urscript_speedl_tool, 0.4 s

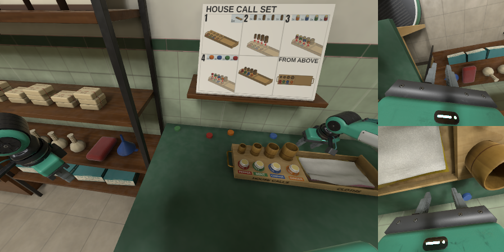R 568 525 479, 5 94 33, -99 -1 17, 54. L -389 415 249, -1 99 13, -88 -7 47, 24. Base. Head -8 40. Camera 1415, 0 64 76, 100 0 0

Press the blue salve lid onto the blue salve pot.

speedl(in_tool([-0.093, 0.084, 0.091, 0.02, 0.10, 0.05]), a=5) # right
rq_move(130) # right
speedl(in_tool([0.000, 0.000, 0.000, 0.00, 0.00, 0.00]), a=5) # left
rq_move(200) # left
set_base([0.000, 0.000, 0.000])
set_head([0.00, 0.00])
